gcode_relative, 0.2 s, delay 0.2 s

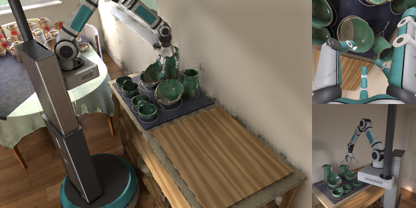R 579 -251 1098, 14 -3 -99, 67 -73 12, 69, tips 0 -49 147, 110 -36 132, 24 32 147, -23 32 147, -113 -37 129. Base. Camera -418 -1271 1900, 51 61 -61, 73 -68 -6

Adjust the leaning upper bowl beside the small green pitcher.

G91 G1 X9.3 Y-19.2 Z-36.3 A0.2 B-0.7 C-2.1 S44.4
M100 (thumb) 0.0 7.4 0.0
M100 (middle) -1.3 -0.8 0.1
M100 (ring) 1.2 -1.5 0.1
